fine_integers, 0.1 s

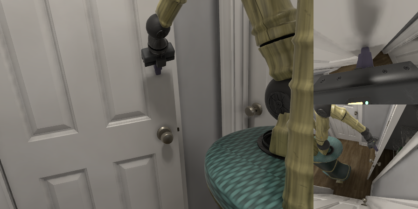R 600 42 1200, 64 -23 -73, -22 -97 11, 0. Camera -230 436 1358, 87 -39 -30, -44 -89 -11
59990,4158,119971,27565,-2511,10525,0

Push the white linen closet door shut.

63447,3478,119933,27606,-1684,10594,0
